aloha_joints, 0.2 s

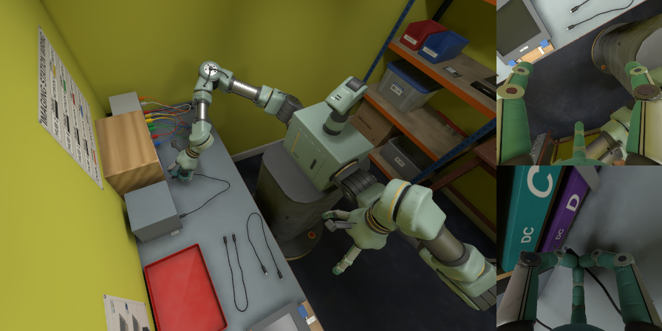R joints 111 45 -123 115 -139 72 65, 573 -250 832, 54 -5 -84, -84 8 -54, 5, tips 0 -12 130, 8 4 133, -10 4 133. L joints 154 63 -103 114 -114 161 -101, 270 335 1125, 0 0 -100, 0 -100 0, 142, tips 0 82 147, 71 -41 147, -71 -41 147. Torso joints 222. Base. Camera 629 328 1714, -34 -45 -82, -86 49 9
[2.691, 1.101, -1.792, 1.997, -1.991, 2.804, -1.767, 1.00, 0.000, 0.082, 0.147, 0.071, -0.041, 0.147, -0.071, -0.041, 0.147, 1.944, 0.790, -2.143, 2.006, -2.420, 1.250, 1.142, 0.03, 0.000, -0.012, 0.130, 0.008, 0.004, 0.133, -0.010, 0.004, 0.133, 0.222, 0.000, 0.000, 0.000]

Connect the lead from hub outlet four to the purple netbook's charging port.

[2.691, 1.101, -1.792, 1.997, -1.991, 2.804, -1.767, 1.00, 0.000, 0.082, 0.147, 0.071, -0.041, 0.147, -0.071, -0.041, 0.147, 1.968, 0.793, -2.136, 2.007, -2.391, 1.264, 1.117, 0.00, 0.000, -0.011, 0.130, 0.003, 0.002, 0.129, -0.004, 0.003, 0.129, 0.222, 0.000, 0.000, 0.000]
